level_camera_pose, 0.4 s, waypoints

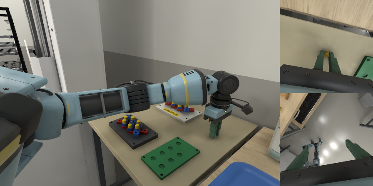R 102 92 -374, 0 100 0, 1 0 -100, 110. L 283 371 508, 0 100 0, -81 0 -59, 15. Base. Camera 388, -1 36 93, 100 2 0
R525523156500600500501500400110 L571593377500600500419500441015 B500500500

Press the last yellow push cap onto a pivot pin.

L570586377500600500419500441000
